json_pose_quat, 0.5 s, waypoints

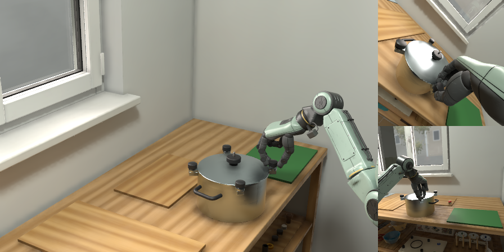R 471 -35 938, 12 -5 -99, 92 38 10, 22, tips 18 35 148, 31 76 150, 8 77 149, -13 48 76. Base. Camera -448 1210 1662, 67 -64 -37, -68 -73 2
{"arm": {"position": [0.471, -0.035, 0.938], "rotation": [0.065, 0.558, 0.827, 0.015], "gripper": 0.022, "thumb": [0.018, 0.035, 0.148], "index": [0.031, 0.076, 0.150], "middle": [0.008, 0.077, 0.149], "ring": [-0.013, 0.048, 0.076]}, "base": [0.000, 0.000, 0.000]}

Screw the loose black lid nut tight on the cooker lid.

{"arm": {"position": [0.471, -0.034, 0.938], "rotation": [0.032, 0.796, 0.602, 0.046], "gripper": 0.007, "thumb": [0.021, 0.045, 0.146], "index": [0.030, 0.072, 0.148], "middle": [0.008, 0.073, 0.148], "ring": [-0.013, 0.050, 0.070]}}
